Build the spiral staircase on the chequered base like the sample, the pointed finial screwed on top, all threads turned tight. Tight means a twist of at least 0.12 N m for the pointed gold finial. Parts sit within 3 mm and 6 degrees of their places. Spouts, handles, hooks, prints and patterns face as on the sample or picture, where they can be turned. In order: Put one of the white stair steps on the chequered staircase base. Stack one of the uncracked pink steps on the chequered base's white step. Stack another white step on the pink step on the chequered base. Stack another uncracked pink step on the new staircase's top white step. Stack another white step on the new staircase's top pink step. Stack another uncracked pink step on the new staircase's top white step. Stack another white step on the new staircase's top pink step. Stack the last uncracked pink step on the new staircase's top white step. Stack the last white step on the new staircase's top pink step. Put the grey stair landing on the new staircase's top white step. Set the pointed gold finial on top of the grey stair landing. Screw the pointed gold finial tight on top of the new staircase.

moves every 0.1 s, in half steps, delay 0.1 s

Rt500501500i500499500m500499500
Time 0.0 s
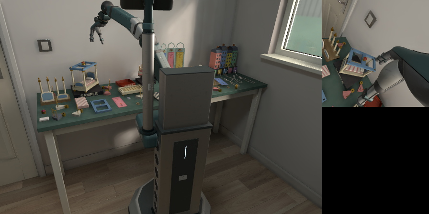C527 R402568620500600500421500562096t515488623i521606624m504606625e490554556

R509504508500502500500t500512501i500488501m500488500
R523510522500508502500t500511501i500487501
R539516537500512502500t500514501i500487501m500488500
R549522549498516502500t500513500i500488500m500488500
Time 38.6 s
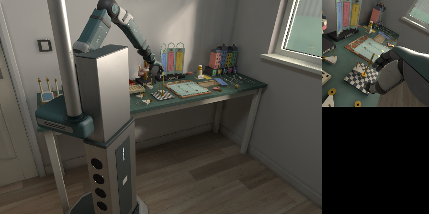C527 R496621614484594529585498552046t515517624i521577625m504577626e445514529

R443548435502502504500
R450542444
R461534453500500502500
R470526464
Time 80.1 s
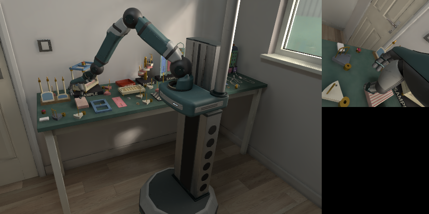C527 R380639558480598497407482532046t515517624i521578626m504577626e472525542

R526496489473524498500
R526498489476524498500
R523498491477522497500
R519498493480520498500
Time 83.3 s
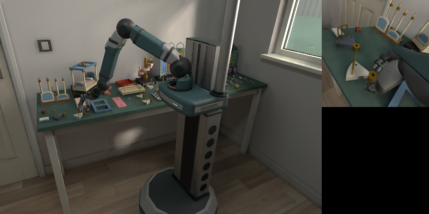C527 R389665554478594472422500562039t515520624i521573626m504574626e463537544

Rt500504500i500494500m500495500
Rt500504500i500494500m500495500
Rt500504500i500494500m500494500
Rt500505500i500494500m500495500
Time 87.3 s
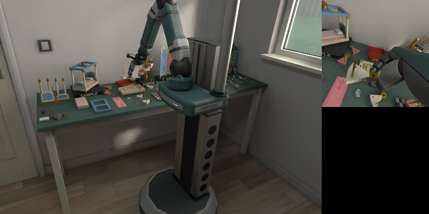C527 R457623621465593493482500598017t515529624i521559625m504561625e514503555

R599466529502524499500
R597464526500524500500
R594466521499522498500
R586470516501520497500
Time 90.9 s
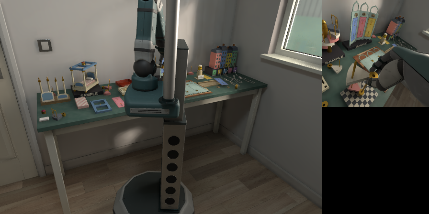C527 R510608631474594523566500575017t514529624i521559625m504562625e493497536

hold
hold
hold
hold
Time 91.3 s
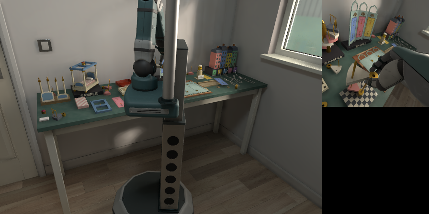C527 R511608631473594523566501575017t514529624i521559625m504562625e492497536

Rt505523492m501492497
hold
hold
R503512508
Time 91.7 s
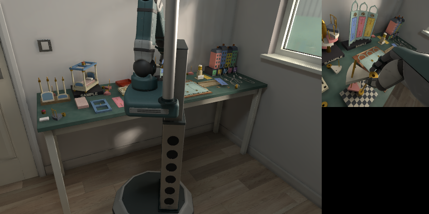C527 R511608631473594523566501575017t516529624i521559625m504562625e492497536

R506524514498498499500
R507528517496498498500
R504522513498498499500
R504512506
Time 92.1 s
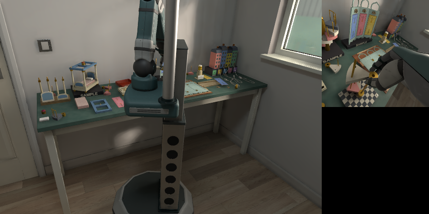C527 R512613634474594521565501576017t516529624i521559625m504562625e494498542

hold
hold
hold
R500502500499498497500
R500504500499496497500
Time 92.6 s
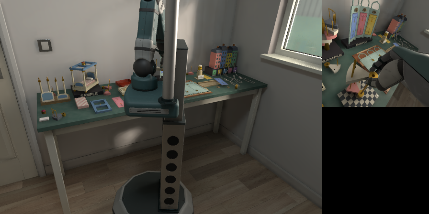C527 R513614634474594521565501576017t516529624i521559625m504562625e494498544

R500506500499496497500
R500506500
R500506500501498498500
R500506500502496496500
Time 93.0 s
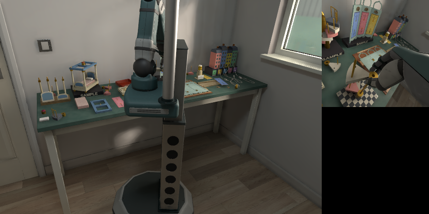C527 R513615634475595520563500578017t516529624i521559625m504562625e495499545

R498510499
R500512500500500500500
R500512500
R500512500
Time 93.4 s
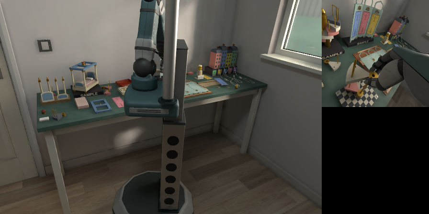C527 R513618634476595520562499579017t516529624i521559625m504562625e495499547

R500518500
R500524500
R500532500
R500538500
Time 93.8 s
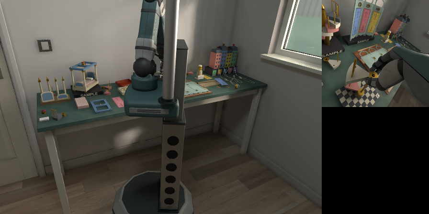C527 R513622634476595520562499578017t516529624i521559625m504562625e496500551

R500542500
R498542499
R498538499
R500532500
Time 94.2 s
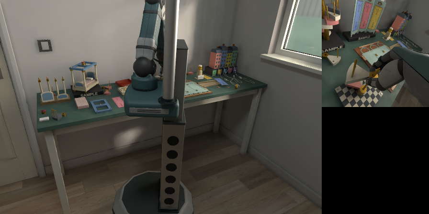C527 R513631634476595520562499579017t516529624i521560625m504562625e499504559

R500524500
R500516500
R501508498
R500502500
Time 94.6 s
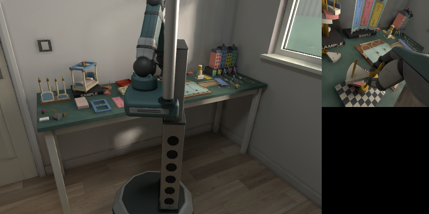C527 R513636634476595520562499578017t516529624i521560625m504562625e500507564

hold
hold
hold
R500504500
R500508500
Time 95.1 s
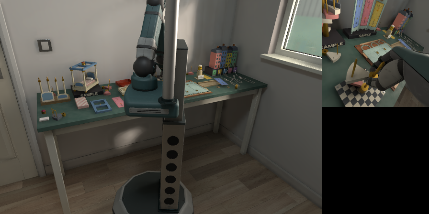C527 R513636634476595520562499578017t516529624i521560625m504562625e500507564

R500510500
R500510500
R500510500
R500508500
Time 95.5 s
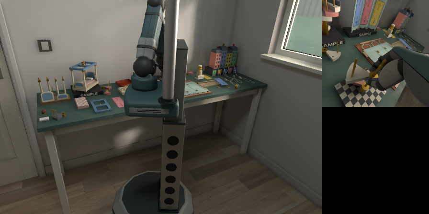C527 R513639634476595520562499578017t516529624i522560625m504562625e501508566

hold
R500502500t502523492
hold
hold
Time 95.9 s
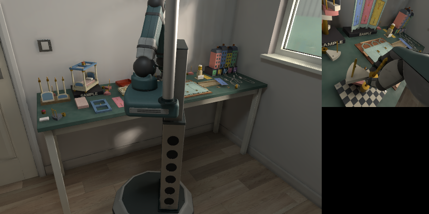C527 R513640634476595520562499578017t516529624i521560625m504562625e501509567

R498508499
R498518499498498499500
R499528502
R499532502499498497500
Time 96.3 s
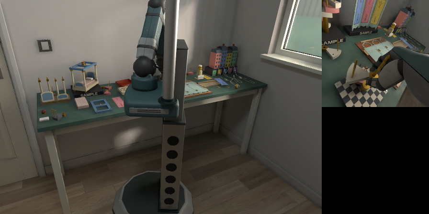C527 R513642634476595519561499579017t515529624i521559625m504562625e502510569

R500534500499496497500
R498536499
R498532499501498498500
R500526500501498498500
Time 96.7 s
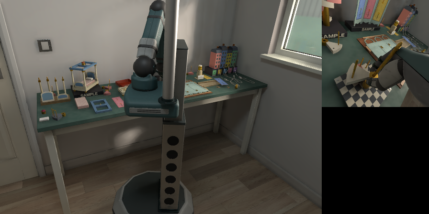C527 R513650634477596518560499580017t515529624i521559625m504562625e503515576

R500518500
R500512500498498499500
R500506500
hold
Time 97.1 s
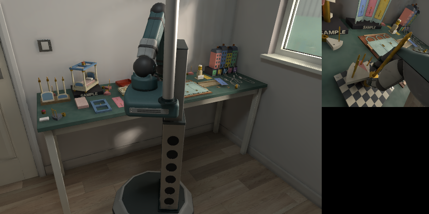C527 R513654634478596517559499581017t515529624i521559625m504562625e504519580

hold
R500502500t502512497i499492497m500495498
Rt500499500i500499500m500499500
Rt500498500i500502500m500502500
Rt500496500i500504500m500504500
Rt500491500i500513500m500511500
Rt500486500i500518500m500515500
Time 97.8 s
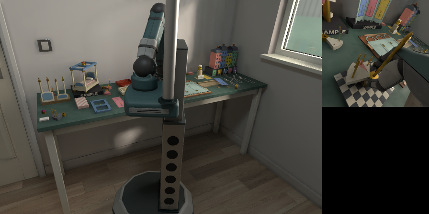C527 R513654634478596517559499581022t515526624i521562625m504564625e504519580

R500500500t500491500i500513500m500511500
Rt500496500m500505500
hold
Rt500501500
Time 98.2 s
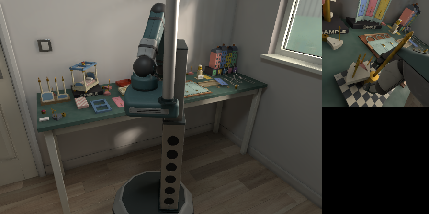C527 R513654634478596517559499581047t515516624i521578625m504577626e504519580

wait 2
R500480500
R500456500
R499436497
R496426500t500494500i500506500m500506500
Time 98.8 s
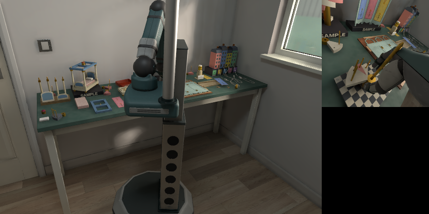C527 R513648634478596517559499581046t515516624i521578625m504577626e503516576

R480424508500494500500t500492500i500508500m500508500
R456430516500488500500
R428458522502482501500
R406488527502478501500
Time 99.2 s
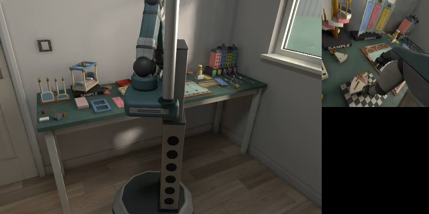C527 R506632636477596516554498584060t515509624i522585625m504585626e498506562

R393500525499474502500
R390502518499474502500
R388502513501474503500
R388502509501474503500
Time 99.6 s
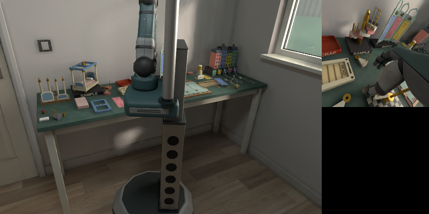C527 R484632640474596512537499593062t515509624i522585625m504585625e490506563

R386502503501474503500
R387502497501474503500
R386502490499474502500
R386502485499476502500
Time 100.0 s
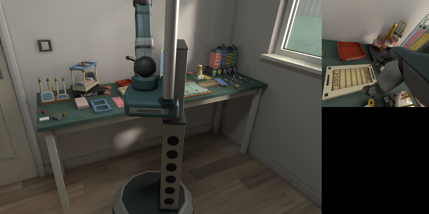C527 R461632641472596507518498598062t515509624i522585625m504585625e482507565

R389502480501476503500
R390504474501476503500
R390504469499476502500
R390502465499476502500
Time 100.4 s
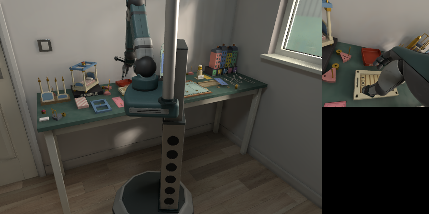C527 R438633636471596501500499600062t515509624i522585625m504585625e474508565

R394502458499476502500
R398502453501476503500
R400502450501476503500
R400502445499476502500
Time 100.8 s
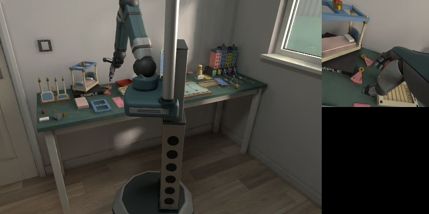C527 R416633627470595496482498598062t515509624i522585625m504585625e465509563

R404502441499476502500
R409500436499476502500
R412500431499478502500
R413502427499478502500
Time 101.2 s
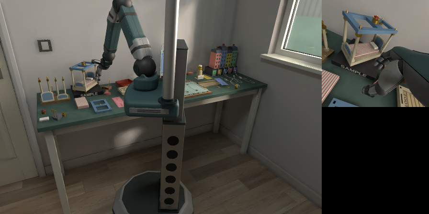C527 R396633614471595490464499593062t515509624i522585625m504585625e457510559

R417502425499476502500
R422502420499478502500
R426502416499478502500
R429500415499478502500
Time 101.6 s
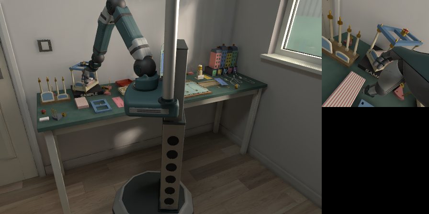C527 R379634598473595485449499586062t515508624i522585625m504585625e450511554

R432500412499478502500
R437502408500478500500
R443502404500478500500
R446500403499478502500
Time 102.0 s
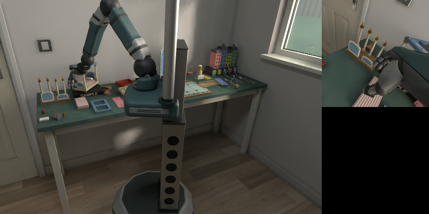C527 R365634579476595481435499576062t515508624i522585625m504585625e444512547

R449500401497478501500
R455502399497478501500
R459502399499478502500
R463500396499478502500
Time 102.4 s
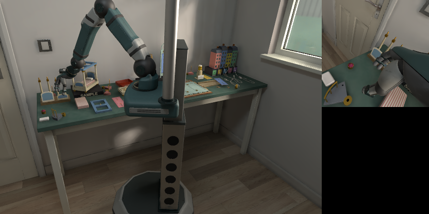C527 R355634557479595476423499564062t515508624i522585625m504585625e439513540

R468500394497480501500
R472502392498480499500
R476502392500478500500
R482500390499478502500
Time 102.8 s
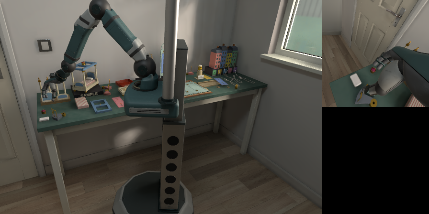C527 R348634535483595473414499551062t515509624i522585625m504585625e435515532

R488500391497480501500
R491502390498480499500
R495502390498480499500
R499500390499480502500
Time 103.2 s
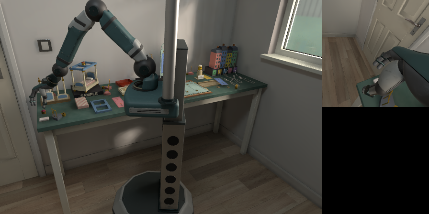C527 R345635511488595470407500536062t515509624i522585625m504585625e433516523

R504500390499480502500
R509500388498480499500
R515502391498480499500
R518502393499480502500
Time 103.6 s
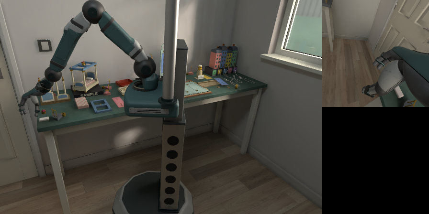C527 R347635488493594468402500521062t515509624i522585625m504585625e433517513

R521500392499480502500
R525500392498480499500
R532500393498480499500
R537500395498480499500
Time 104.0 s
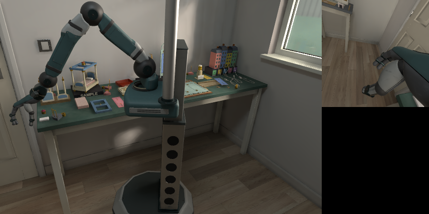C527 R352635465498594467400500506062t515509624i522585625m504585625e434518504

R541502397498480499500
R542502398500480500500
R546500400499480502500
R551500403497480501500
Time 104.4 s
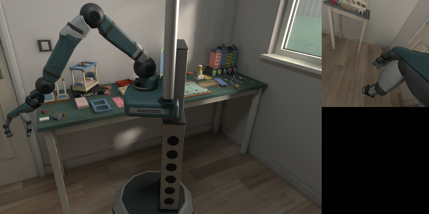C527 R361636443503594466400500490062t515508624i522585625m504585625e436519495

R557500405498482499500
R558500408498480499500
R561502410500480500500
R566502413498480499500
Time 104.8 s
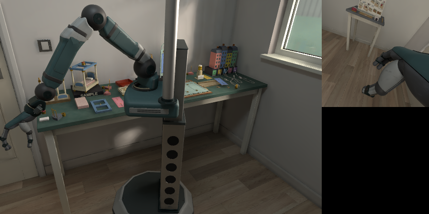C527 R373636422508594467403499476062t515508624i522585625m504585625e440521487

R570500414498482499500
R572500415498482499500
R574500419498480499500
R577500422500480500500
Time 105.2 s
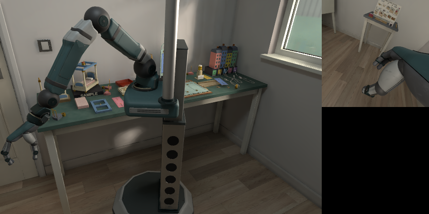C527 R388636404513594468408500462062t515508624i522585625m504585625e445522479

R578500430498482499500
R577502436498484499500
R570502446498486499500
R558500455500488500500
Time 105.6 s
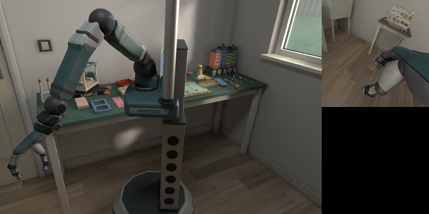C527 R404636390517594469414500450062t515508624i522585625m504585625e452523472

R533498474500492500500
R513498491
hold
R500500500
